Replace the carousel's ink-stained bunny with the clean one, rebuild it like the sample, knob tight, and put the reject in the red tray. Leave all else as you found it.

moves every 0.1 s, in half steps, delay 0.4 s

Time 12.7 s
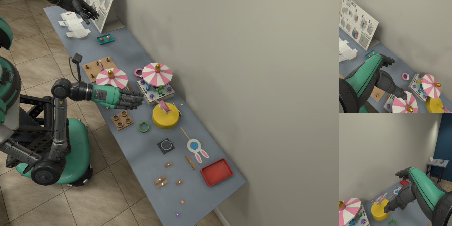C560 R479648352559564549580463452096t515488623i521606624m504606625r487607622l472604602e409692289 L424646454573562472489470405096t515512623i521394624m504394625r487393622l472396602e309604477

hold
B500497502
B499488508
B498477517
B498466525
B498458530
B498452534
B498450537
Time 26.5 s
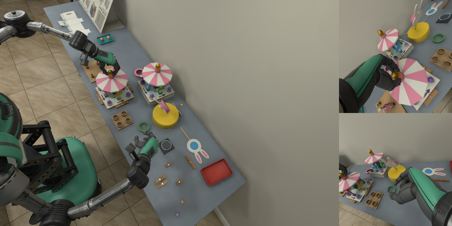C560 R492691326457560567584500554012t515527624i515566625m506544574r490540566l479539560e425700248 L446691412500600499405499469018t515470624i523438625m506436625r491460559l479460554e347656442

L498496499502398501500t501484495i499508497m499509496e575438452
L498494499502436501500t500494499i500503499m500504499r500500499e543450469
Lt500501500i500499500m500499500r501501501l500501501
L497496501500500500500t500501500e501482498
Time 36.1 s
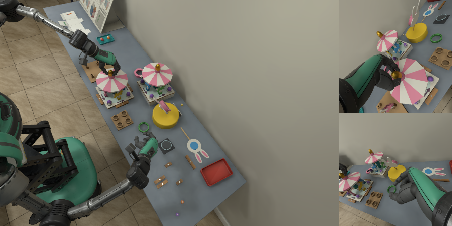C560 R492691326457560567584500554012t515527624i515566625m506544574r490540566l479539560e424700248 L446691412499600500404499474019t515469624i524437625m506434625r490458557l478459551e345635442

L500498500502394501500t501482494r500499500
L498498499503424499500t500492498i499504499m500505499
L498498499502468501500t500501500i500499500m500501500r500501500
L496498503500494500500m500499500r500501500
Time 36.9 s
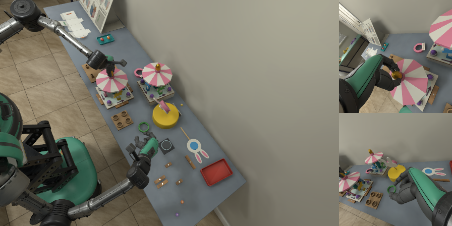C560 R492691326457560567584500554012t515527624i515566625m506544574r490540566l479539560e425700248 L446691412500600500503500400020t515470624i524436625m507434625r490457556l478459551e372632426

Lt500505500r500501506l501502505
Lr500501506l500502505
L500500500500510500500
L500500500500550500500r500500502l500500502e467486523
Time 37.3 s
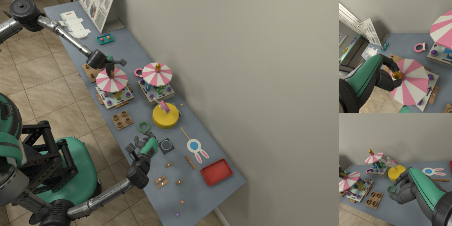C560 R492691326457560567584500554012t515527624i515566625m506544574r490540566l479539560e425700248 L446690412500600500503500400026t515473624i524434625m507431625r490458556l478459551e372632426

L498500499499588502500r500500502l501500502
L496498500499604502500
L497498501498606499500r500500502l500500502e416504547
L498500499498606499500r500500502
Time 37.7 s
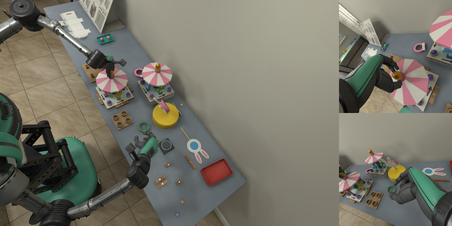C560 R492691326457560567584500554012t515527624i515566625m506544574r490540566l479539560e425700248 L446690412500600500500500400033t515477624i524429625m507429625r490460562l478461556e372632426

L498500499497606501500
L497502501497600501500
L499500502498594499500e454522518
L501500503498590499500
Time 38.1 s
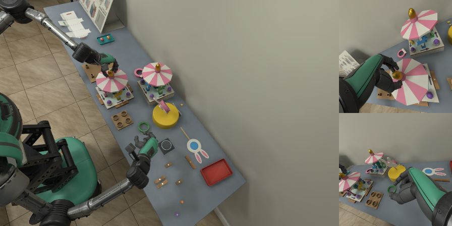C560 R492691326457560567584500555012t515527624i515566625m506544574r490540566l479539560e425700248 L446690412499600500434500425034t515478624i524429625m507429625r490460564l479461558e356630436

L501500503498588499500
L502500501498588499500
L502500501497592501500e527544497
L502500501497596501500
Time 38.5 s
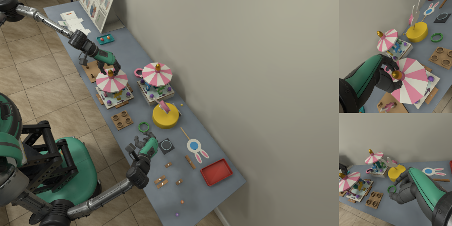C560 R492691326457560567584500554012t515527624i515566625m506544574r490540566l479539560e424700248 L445691412499600501400499499034t515478624i524429625m507429625r490460566l478461559e342636443

L502500501497602501500
L501500498499606502500
L501500498500606500500
L501500498500606500500e599494441
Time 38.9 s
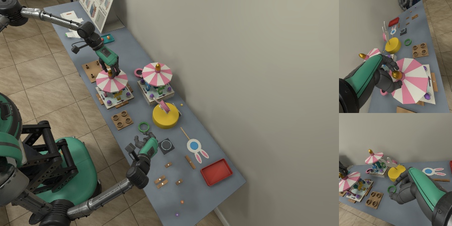C560 R492691326457560567584500554012t515527624i515566625m506544574r490540566l479539560e424700248 L445690412499600501416499555034t515478624i524429625m507429625r490460566l478461559e345642442

L500498500499608502500
L500496500502596501500t500497500i500502500m500503500
L501498498502556501500t500491500i500508500m500509500
L499498502503516502500t500499500i500501500m500501500e517488482
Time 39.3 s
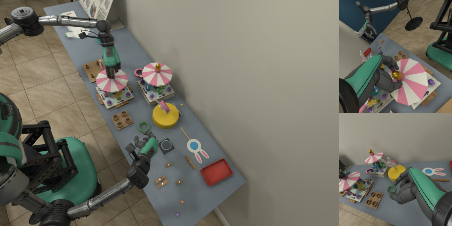C560 R492691326457560567584500554012t515527624i515566625m506544574r490540566l479539560e424700248 L446691412500600500488500599034t515478624i524429625m507429625r490460566l478461559e367648432

L498498503503498502500t500493499i499503500m500503499r500500499l501500499
L499500502502486501500t501486496i499504498m499504497r500500497l501499498
L499502502503448499500t502477493i498511497m499511496l501500497
L498500499501412498500r500500497l501500497
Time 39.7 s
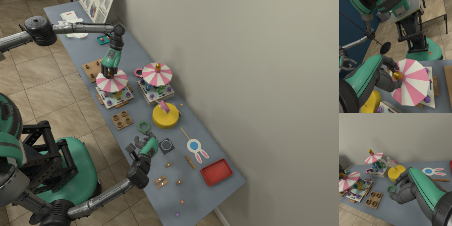C560 R492691326457560567584500554012t515527624i515566625m506544574r490540566l479539560e425700248 L446690412500600499541501591027t515475624i524432625m507432625r490460566l478461559e379647422

L497500501501396498500r500500497l500500498e399502574
L497500501501394498500l500500498
L498500499501394498500i499510497r500500497l500500498e399486549
L498500499499394497500l500499498
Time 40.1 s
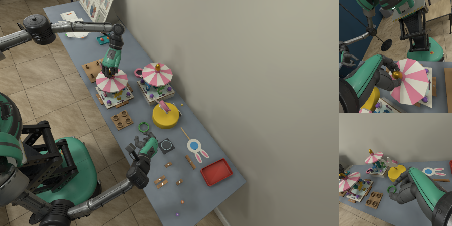C560 R492691326457560567584500554012t515527624i515566625m506544574r490540566l479539560e424700248 L446691412499600501525499597020t515470623i523435624m506436624r490460563l479461557e375646426

L498500499499400497500r499500497l500499498
L498500499501406498500e447466514
L498500499501408498500
L498498499501410498500r500499499l500499499
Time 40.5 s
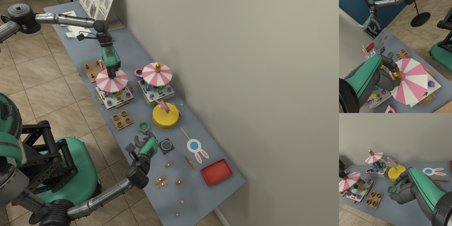C560 R492691326457560567584500554012t515527624i515566625m506544574r490540566l479539560e424700248 L446690412499600501450499586019t514470624i523435625m506436624r491460560l479461554e355645439

L498498499503410499500
L501498498503404499500e525488491
L501498498503398499500r500499499l500499499
L501498498503396499500
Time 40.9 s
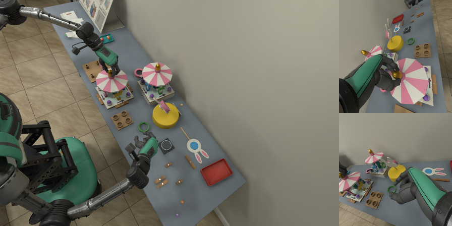C560 R492691326457560567584500554012t515527624i515566625m506544574r490540566l479539560e424700248 L445690412499600500405499531019t514469624i524435625m506436624r490460558l479460552e343639443

L503498499503394499500e579480466
L503498499503394499500r500498499
L503496499504394500500e590478445
L503496499503392502500
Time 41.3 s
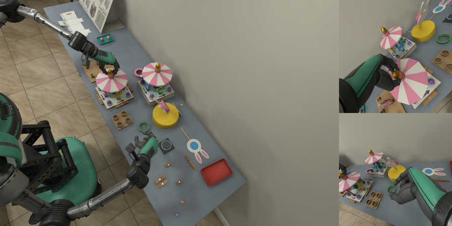C560 R492691326457560567584500554012t515527624i515566625m506544574r490540566l479539560e424700248 L445691412499600499412499452019t514469624i524435625m506436624r490459557l478458551e350635440

L502496501503410502500t502488497i499506499m500505499
L500496500502454501500t500498500i500501500m500501500r500501500
Lt500501500i500499500m500499500
L500498500502502501500t500501500i500499500
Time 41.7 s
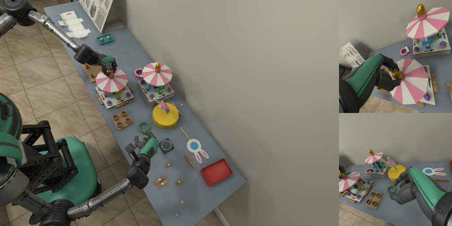C560 R492691326457560567584500554012t515527624i515566625m506544574r490540566l479539560e425700248 L445691412500600499463499407019t514469624i524435625m506436624r490457556l478458551e363632433

L500498500502520501500t500501499i500498499m500498499e490490506
L500498500500560500500t500502500i500497500m500497500
L497500501497594501500t500503500i500496500m500496500e430492548
L496500503499604502500i500498500m500497500
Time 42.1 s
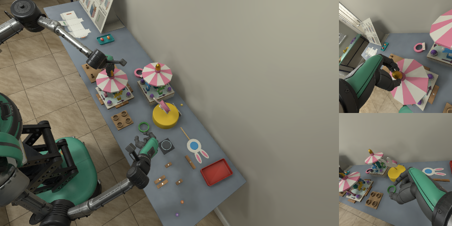C560 R492691326457560567584500554012t515527624i515566625m506544574r490540566l479539560e424700248 L446690412500600499503499400022t514471624i524434625m506435625r490458556l478458551e372633426

L496500503500606500500t501503500r500501502l500501501
L498500499498606499500t501503500r500503503l500502504e415516542
L498500499497604501500i500499501m500499501r500501506l501503504
L499500502497598501500r500501504l501501505
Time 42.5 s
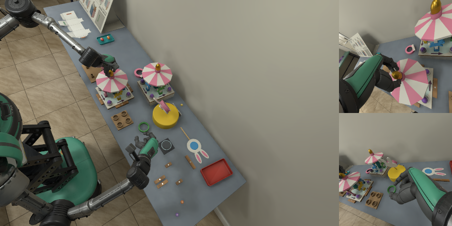C560 R492691326457560567584500554012t515527624i515566625m506544574r490540566l479539560e424700248 L446690412499600500463499407027t514473624i524431625m506432625r490458556l478458551e364631432

L498500503498594499500r500500503e460520514
L501500503498590499500r500500502l500500503
L501500503498588499500m501500500r500500502
L502500501497590501500r500500502l500500502
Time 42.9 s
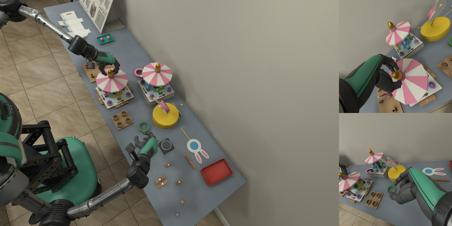C560 R492691326457560567584500554012t515527624i515566625m506544574r490540566l479539560e424700248 L445690412499600500405499470033t514477624i524429625m506429625r490460560l478461555e345635442

L502500501497590501500r500500502e532546495
L502502501497594501500r500500502
L500502500497600501500
L501498498498606499500
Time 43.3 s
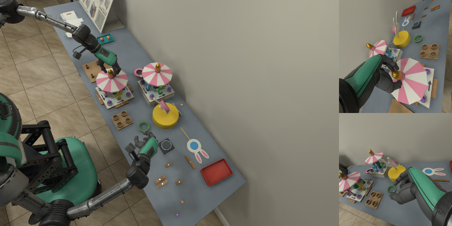C560 R492691326457560567584500554012t515527624i515566625m506544574r490540566l479539560e424700248 L445690412499600501404499528033t514477624i524429626m506429625r490460563l478461558e342639443

L501500498500606500500e596504451
L500500500502606501500e601486437
L502496501502606501500
L501496498501590503500
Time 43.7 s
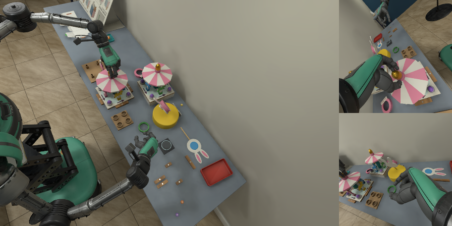C560 R492691326457560567584500554012t515527624i515566625m506544574r490540566l479539560e425700248 L446690412499600500446500584033t514477624i524429626m507429625r490460565l478461559e353647440

L499498497501550503500
L499498502
hold
hold
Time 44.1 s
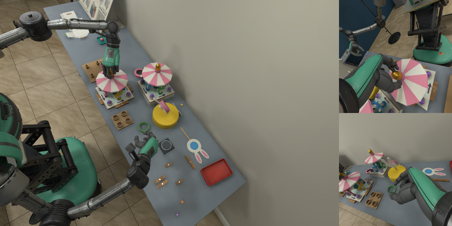C560 R492691326457560567584500554012t515527624i515566625m506544574r490540566l479539560e424700248 L446690412501600499522501597033t514477624i524429626m507429625r490460566l478461559e374647427

hold
L500500500503498499500i500502500m500502500
L502500501501496498500t501494501i500506500m500508500
L502500501500496500500t501490501
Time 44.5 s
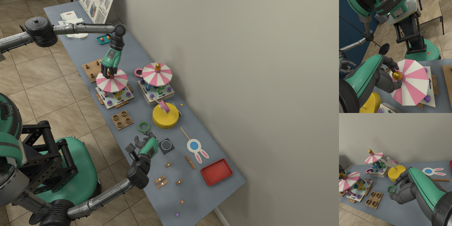C560 R492691326457560567584500554012t515527624i515566625m506544574r490540566l479539560e424700248 L446690412500600499543501590033t514477624i524429626m507429625r490460566l478461559e380646421

L500500500500488500500i500506500
L500500500500452500500t500498500i500506500m500500499e458498543
L499502502501414498500t501492497i499504499m499505498
L498502503501398498500t502483494i498508497m499509496r500500497l501500498
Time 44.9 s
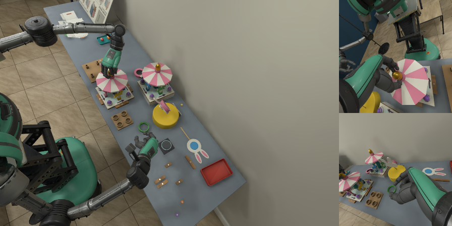C560 R492691326457560567584500554012t515527624i515566625m506544574r490540566l479539560e424700248 L446690412500600500542500591026t515474624i524433626m507434626r490460566l478461559e380646421

L498500503501394498500t503477492i498511496m499512496e399500563
L499500502499392497500r500500497l501499497
L500500500499394497500r500500497e410480539
L498498499499400497500l500500498
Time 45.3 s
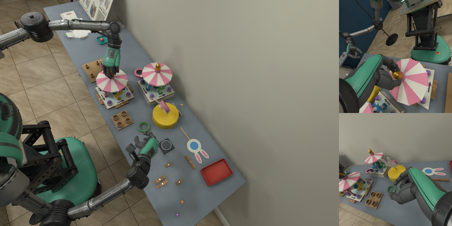C560 R492691326457560567584500555012t515527624i515566625m506544574r490540566l479539560e425700248 L446690412500600501499499600021t515471625i524435626m506435625r490460565l478461559e366647433

L498498499501404498500r500500497l500500498
L500498500501408498500
L500498500501412498500r500499497l500499498e482460499
L498498499500410500500e499476497
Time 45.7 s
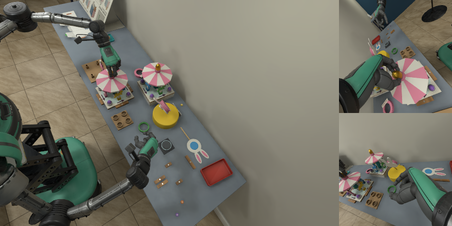C560 R492691326457560567584500554012t515527624i515566625m506544574r490540566l479539560e424700248 L446690412499600501435499576019t515470624i525436625m506436625r491460562l479460556e351645441

L499498497500404500500i497511496l500499498
L501498498501398498500r499499498l500499498
L503498499501396498500
L503496499503394499500
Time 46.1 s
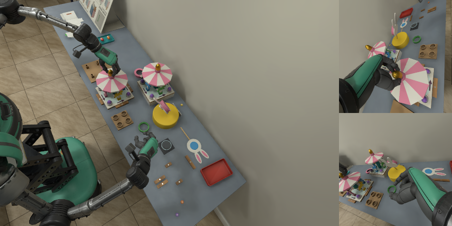C560 R492690326457560567584500554012t515527624i515566625m506544574r490540566l479539560e425700248 L446690412499600500400499509019t515470624i525436625m506436625r491460558l479459553e342637443

L503496499502392501500r500498499e585484458
L503496499502392501500e589480447
L501496498502392501500
L501496498502406501500t502486496i499507498m500507497e571494446
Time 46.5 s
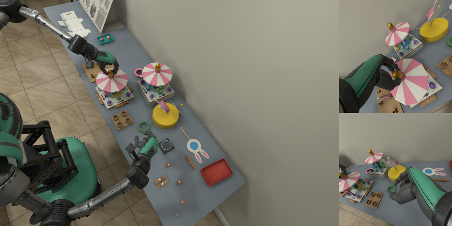C560 R492691326457560567584500554012t515527624i515566625m506544574r490540566l479539560e425701248 L446690412500600499422500438019t515470624i524436625m506437625r490459556l478458551e354634438

L501496498502448501500t500497499i500502499m500502499r500501500
L499496497500486500500t500501500i500499500m500499500
L498498499499502502500t501501500i500499500m500499500
L500498500499518502500t501501500i500498500m500498500
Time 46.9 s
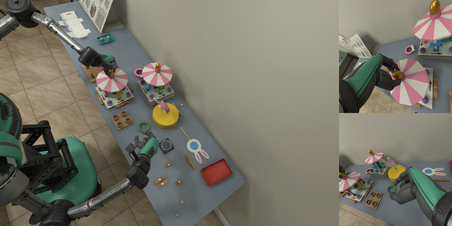C560 R492691326457560567584500554012t515527624i515566625m506544574r490540566l479539560e424700248 L446690412500600500481500402019t515470624i524436625m506437625r490457556l478458551e368632430

L500498500499556502500t501502500i500497500m500498500e462490527
L497500501499590502500t501506500i500494500m500494500r500501502l500501501
L495500502499604502500i500496500r500501503l500500503
L495502502497606501500t500503500m501497500r500501507l500501503e413508550
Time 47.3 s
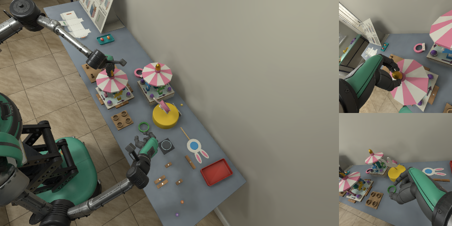C560 R492691326457560567584500554012t515527624i515566625m506544574r490540566l479539560e425700248 L446690412500600500502500400023t514472624i524435625m505435626r490458556l478458551e372631426

L497500501498606499500r500501506l501502506
L500500500498604499500
L500500500497600501500r500500502l500500503e442518522
L499500502497594501500r500500502l500500502
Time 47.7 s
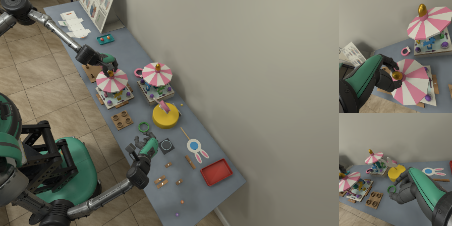C560 R492691326457560567584500554012t515527624i515566625m506544574r490540566l479539560e424700248 L446690412499600500447500415033t515477624i524429625m505429626r490459557l478459552e360631434

L499500502498590499500r500500502
L499504502498590499500
L503500502497590501500r500500501
L502500501497592501500e537548495
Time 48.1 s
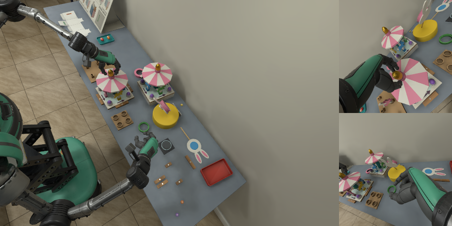C560 R492691326457560567584500554012t515527624i515566625m506544574r490540566l479539560e425700248 L446690412499600500403499476034t515478624i524429625m506429626r490460564l479460558e345634441

L501500498497598501500
L500502500497602501500
L503498499498606499500
L501500498500606500500e597502449
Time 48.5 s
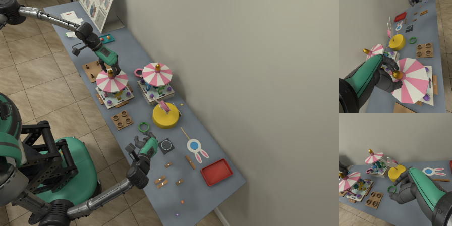C560 R492691326457560567584500554012t515527624i515566625m506544574r490540566l479539560e424700248 L446690412499600501410499543034t515478624i524429625m506429626r490460566l479461559e344640443

L501500498501606503500e603486434
L500498500501606503500
L501498498501590503500t500495500i500504500m500505500
L501496498502548501500t500490500i500510500m500506500
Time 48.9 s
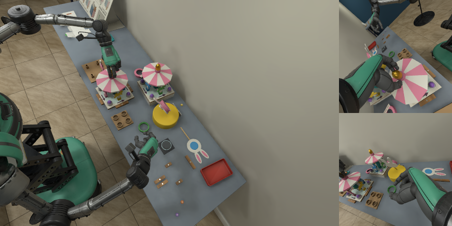C560 R492691326457560567584500554012t515527624i515566625m506544574r490540566l479539560e425700248 L446690413500600500464500593034t515478624i524429625m506429626r490460566l479461559e358648438

L499498502502510501500t500493500i500510500m500506500
L497500505502496501500t500495500i499505500m500506500
L498502503503480499500t501497499i499502499m500502499e480496519
L499502502503440499500t502488497i498506498m500505498r500500498l500500499
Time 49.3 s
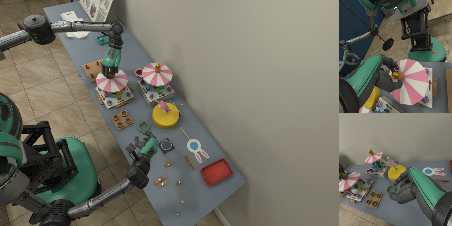C560 R492691326457560567584500554012t515527624i515566625m506544574r490540566l479539560e425700248 L446690412500600499537501593032t515477624i524430625m506430626r490460566l479461559e378646422

L498502503503408499500t503480494i498511497m499508496r500500497l501500497e413502575
L496502503500394500500t503477492i498512496m499510496
L496500503500392500500t504477492i498514496m499511496r500500497l501500497
L497500501501392498500r500500497e399488549
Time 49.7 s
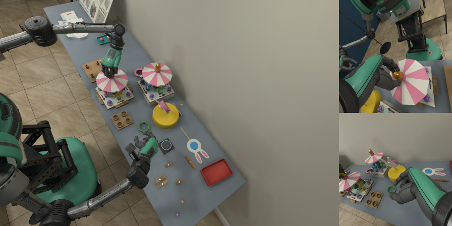C560 R492691326457560567584500554012t515527624i515566625m506544574r490540566l479539560e425700248 L446690412500600500536500593021t514472625i524435626m506436626r490460566l479461559e378646422

L497500501502396497500l500500498
L497500501499400497500m500510496r500500497l500500498
L497500501499406497500e449466513
L498500499501408498500r500499497l500499498
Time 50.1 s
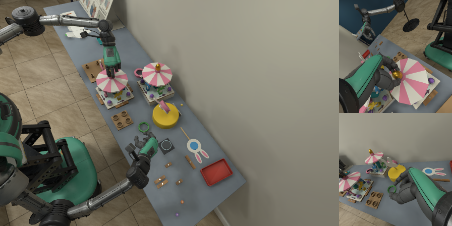C560 R492691326457560567584500554012t515527624i515566625m506544574r490540566l479539560e424700248 L446690412499600500465499594018t513469624i524436626m506437625r490460562l479461556e359646437

L498500499501410498500
L497500496501408498500e505480496
L499498497501404498500i498514495r499499499l500499499
L499498497503400499500
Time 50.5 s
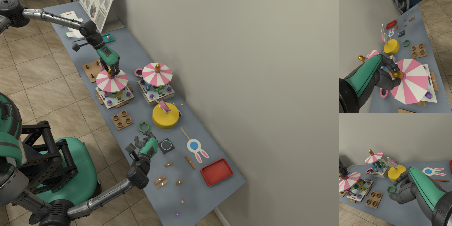C560 R492691326457560567584500554012t515527624i515566625m506544574r490540566l479539560e424700248 L446690412499600500411499545018t514469624i524436626m506437625r491460559l479460554e344641443

L502498497503396499500
L502498497503394499500r500499499l500499499
L502498497502394501500e587482455
L501498498502394501500e588476444
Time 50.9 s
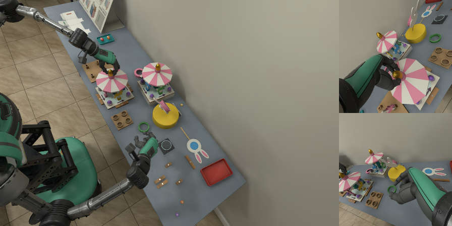C560 R492691326457560567584500555012t515527624i515566625m506544574r490540566l479539560e424700248 L446690412500600499403500477018t514470624i524436626m506437625r490459557l479459552e344636442

L503496499502394501500
L503496499502418501500
L501500498502460501500
hold
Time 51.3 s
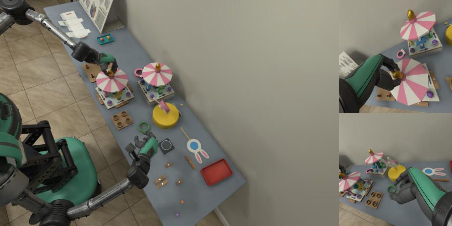C560 R492691326457560567584500554012t515527624i515566625m506544574r490540566l479539560e424700248 L446690412500600499448499415018t514470624i524436625m506438625r490458556l478458551e360633435

hold
hold
L501498498
L501494498
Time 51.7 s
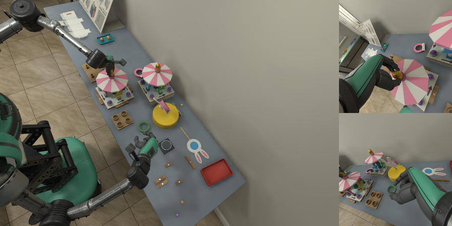C560 R492691326457560567584500554012t515527624i515566625m506544574r490540566l479539560e424700248 L446690412500600500503500400018t514470624i524436625m506438625r490458556l478458551e372632426

L502490501
L500488500
L500488500e500484496
L500490500e497482496
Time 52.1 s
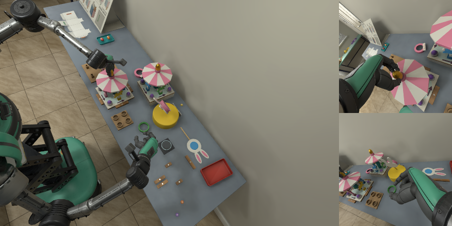C560 R492691326457560567584500554012t515527624i515566625m506544574r490540566l479539560e424700248 L446690412500600500503500400018t514470624i524436625m506438625r490458556l478458551e372632426

L500492500t504484495i498511497m500505498r500499500e499488497
hold
L500498500
Lt502484495
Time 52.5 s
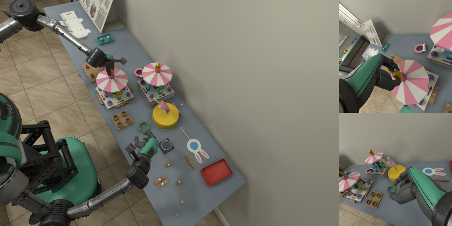C560 R492691326457560567584500554012t515527624i515566625m506544574r490540566l479539560e424700248 L446688412500600500503500400018t514470624i524436625m506438625r490458556l478458551e372630426

hold
L494496503500502500500
L488488509500504500500
L469492526500506500500
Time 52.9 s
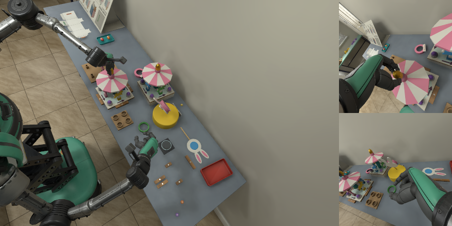C560 R492691326457560567584500554012t515527624i515566625m506544574r490540566l479539560e425701248 L446687412500600500503500400019t516470624i524436626m506438625r490457556l478458551e372629425

L441510548500506500500
L424524563500506500500e417508554
L420530565499508502500t501483495i498512496e410510551
L420530565499508502500t501480494i498513496m500506498e404514545
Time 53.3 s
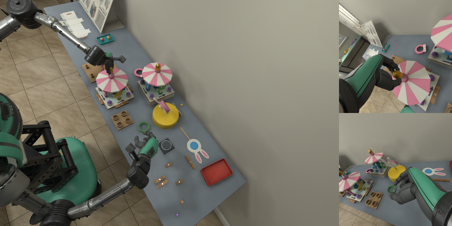C560 R492691326457560567584500554012t515527624i515566625m506544574r490540566l479539560e425701248 L445685413500600500501500400019t516470624i524436626m506438625r490457556l478458551e371628426

L421530564500508500500t502478493i498514495m500507497e401520539
L423530565500508500500t502477492i498515495m500508497e398516530
L423532565499508502500
L428536559499506502500t503478492
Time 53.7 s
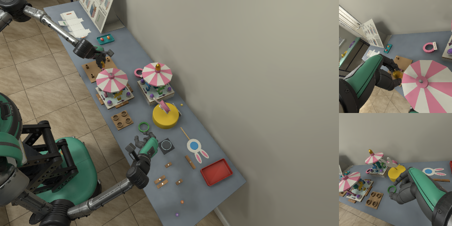C560 R492691326457560567584500554012t515527624i515566625m506544574r490540566l479539560e424700248 L431689425500600500496500400019t515470624i524436626m506438625r490457556l478458551e354630437

L439548548500506500500
L455562536502508501500
L470578525502508501500
L483588514500508500500t504481494i497513496m500507497e493522501
